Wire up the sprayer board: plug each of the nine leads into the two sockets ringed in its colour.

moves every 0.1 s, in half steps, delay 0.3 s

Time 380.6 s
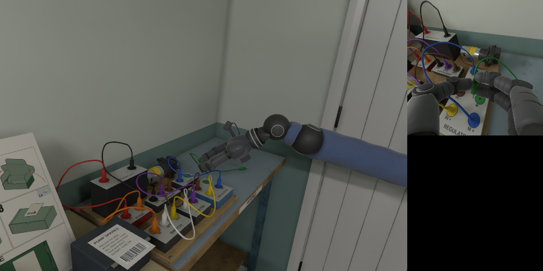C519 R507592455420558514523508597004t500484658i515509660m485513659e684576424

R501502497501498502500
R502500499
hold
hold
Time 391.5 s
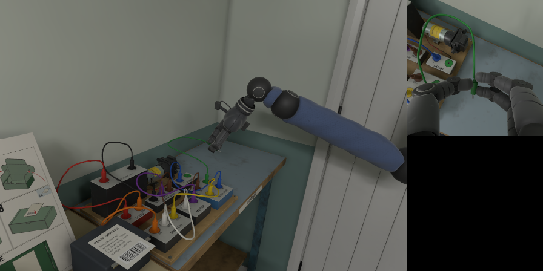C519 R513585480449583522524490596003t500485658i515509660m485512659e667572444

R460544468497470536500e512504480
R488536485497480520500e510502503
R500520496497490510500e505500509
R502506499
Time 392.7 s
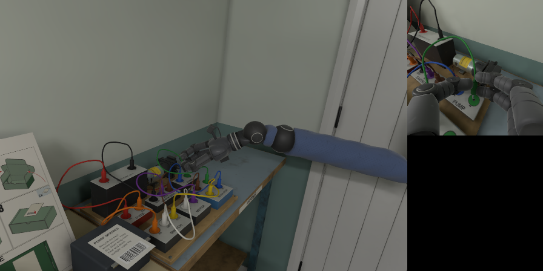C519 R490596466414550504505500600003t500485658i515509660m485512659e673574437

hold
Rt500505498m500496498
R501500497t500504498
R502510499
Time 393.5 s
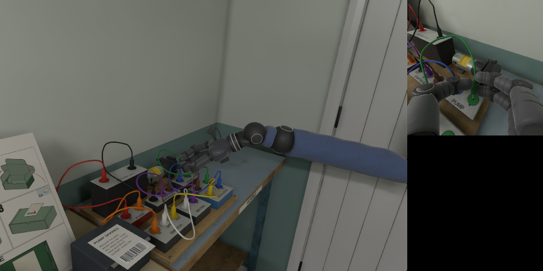C519 R491598466414550504505500600004t500484658i515509660m485512660e673574437

R502500499
R507498497
R514496497t500504498i500496498m500496498
R516496496
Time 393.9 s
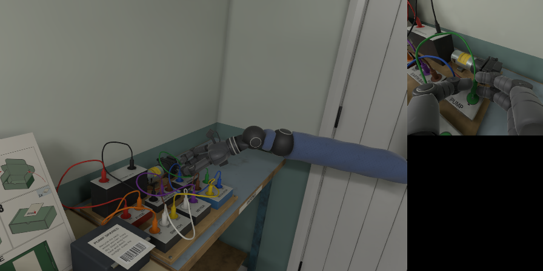C519 R490600467414550504505499600004t500484658i515509660m485513660e673574437

R514498499t500503498m500497499
R514498499t500504498m500497499
R514502499i500496498
R514506499500498500500t500505497m500496498
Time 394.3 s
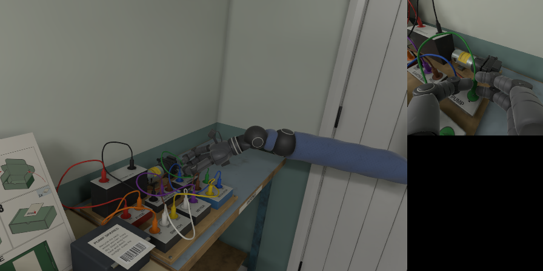C519 R492600466414550504505499600003t500485659i515509660m485512660e675575437

R516508498t500506497i500496498
R517506500
R513504499499500492500
R506502498500500478500
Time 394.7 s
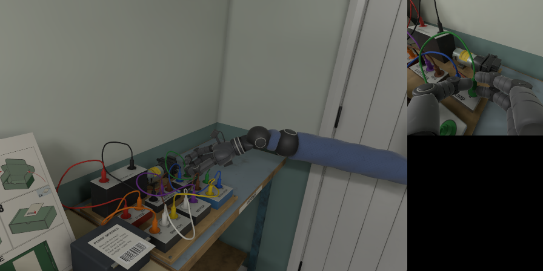C519 R494600466414550504504500600003t500484659i515508660m485511660e677575436

R501498497499500470500
R501498497500500466500
R501496497499498464500e433486511
R501496497499500464500
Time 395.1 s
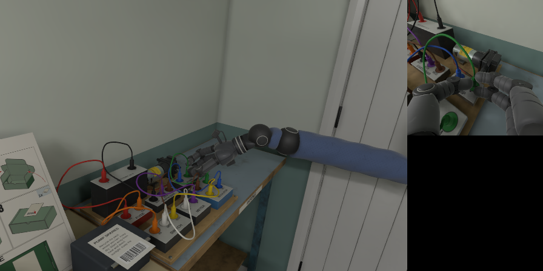C519 R496601466418557504505500600001t500484659i515509660m485508658e676575437

R501496497499500464500
R501496497499500464500
R499502498498500473500
R501510497499500486500
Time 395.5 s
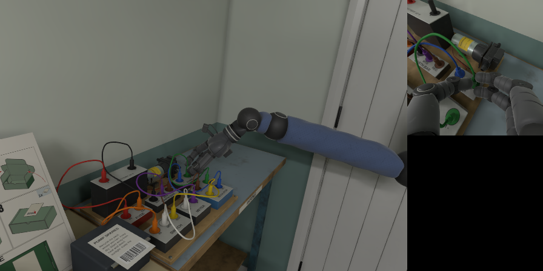C519 R497600466435576503505500600001t500484659i515509659m485508658e663572439

R504518499
R504524499
R502530499
R501530497e506500521
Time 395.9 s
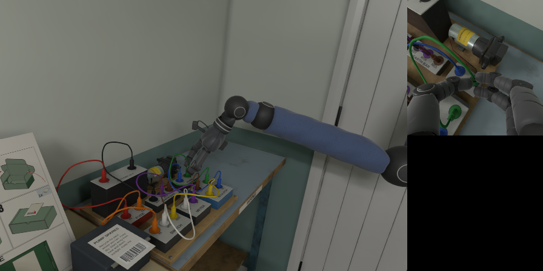C519 R497601466450586502504500600001t500484659i515509658m485508658e651569434

R503528497
R505528496
hold
hold
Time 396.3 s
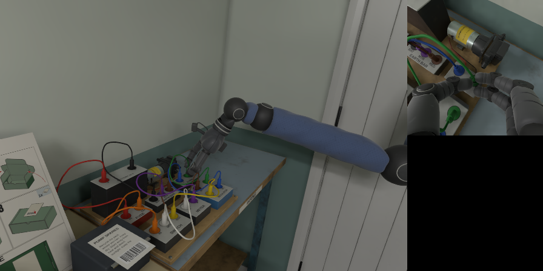C519 R496602466450586502505500600002t500484659i515509657m485508658e651569436

R505516496t500504499i500498504m500502501
R505506496t500493506i500509507m500514508
R505504496t500478511i500524512m500527512
R505502496t500473511i500533515m500530511
R505502496i500538515m500522506
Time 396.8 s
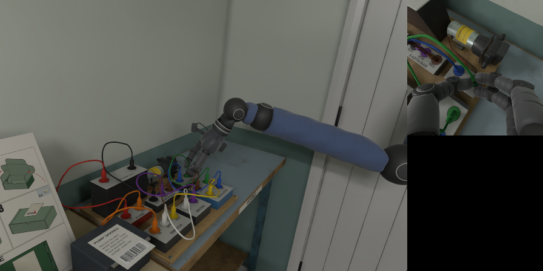C519 R496602466450586502505500600002t500484659i515509656m485508658e651569436

R501494497i500521506
R509484496t500493501i500506501
R516472496t500497499i500499500
R521452498t500500499i500498500
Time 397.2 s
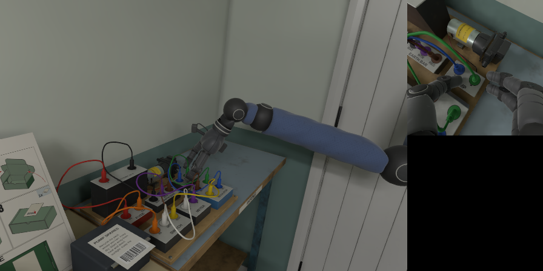C519 R497603466451587502504500600054t500461670i515538671m485538671e651569435

R522434502499502503500
R528414512498510511500t500501500i500499500
R536402527500514522500e529510476
R546414553512508532500e575520522
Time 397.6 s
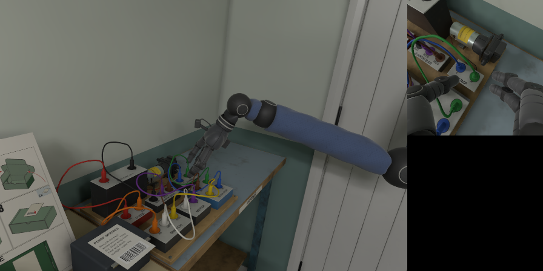C519 R499599466450587502505500600065t500455670i515544672m485542672e651569431

R551438575523504536500e616526573
R550468577513518523500e604518586
R545494571498534507500e566504575
R530504549490534497500e529498553
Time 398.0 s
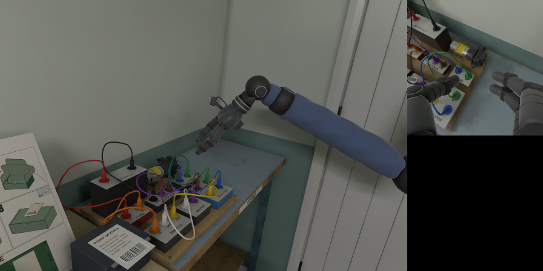C519 R507578473438578508511499599064t500456670i515543672m485542672e659572426

R518506523492526495500e507496534
R507500508494514496500e499498520
R505498502e500498511
Re499498503
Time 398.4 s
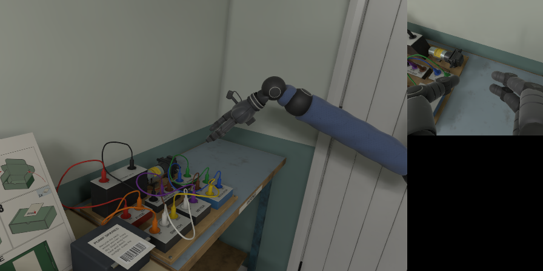C519 R516575488435573522530498595064t500456670i515543672m485542672e674574440

hold
hold
hold
R500496496
